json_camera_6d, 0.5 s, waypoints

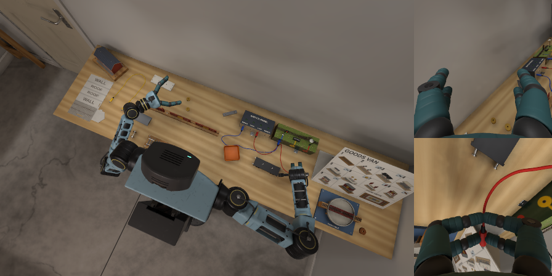R 500 195 1207, 38 9 92, -6 -99 12, 0, tips 19 -4 108, 19 6 109, -19 10 108, -19 -10 108. L -172 -233 1083, 86 -47 20, 45 88 14, 112, tips 19 66 131, 19 -66 131, -19 -66 131, -19 66 131. Base. Camera 1294, 1 -25 -97
{"right": {"position": [0.500, 0.195, 1.207], "rotation": [-0.922, 0.100, 0.374, -0.059, -0.991, 0.121], "gripper": 0.000, "thumb": [0.019, -0.004, 0.108], "index": [0.019, 0.006, 0.109], "middle": [-0.019, 0.010, 0.108], "ring": [-0.019, -0.010, 0.108]}, "left": {"position": [-0.172, -0.233, 1.083], "rotation": [0.242, 0.025, -0.970, 0.453, 0.881, 0.136], "gripper": 0.112, "thumb": [0.019, 0.066, 0.131], "index": [0.019, -0.066, 0.131], "middle": [-0.019, -0.066, 0.131], "ring": [-0.019, 0.066, 0.131]}, "base": [0.000, 0.000, 0.000]}

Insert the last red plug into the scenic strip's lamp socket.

{"right": {"position": [0.531, 0.152, 1.221], "rotation": [-0.791, 0.612, 0.012, -0.591, -0.769, 0.246], "gripper": 0.000, "thumb": [0.019, 0.005, 0.100], "index": [0.019, -0.009, 0.095], "middle": [-0.019, -0.004, 0.096], "ring": [-0.019, 0.004, 0.096]}, "left": {"position": [-0.172, -0.233, 1.084], "rotation": [0.242, 0.025, -0.970, 0.453, 0.881, 0.136], "gripper": 0.112, "thumb": [0.019, 0.066, 0.131], "index": [0.019, -0.066, 0.131], "middle": [-0.019, -0.066, 0.131], "ring": [-0.019, 0.066, 0.131]}, "base": [0.000, 0.000, 0.000]}
